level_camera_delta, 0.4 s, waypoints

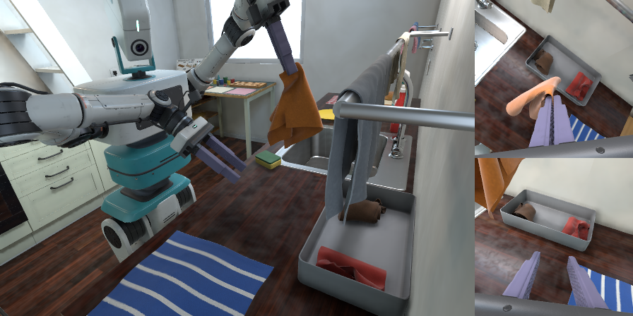R -20 335 609, 74 64 -22, -28 0 -96, 50. L 119 105 679, 35 92 -18, 20 -26 -95, 3. Base. Camera 1444, -3 44 90, 100 6 0

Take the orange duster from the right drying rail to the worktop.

R500500500 L499560515518523517501 B500500500
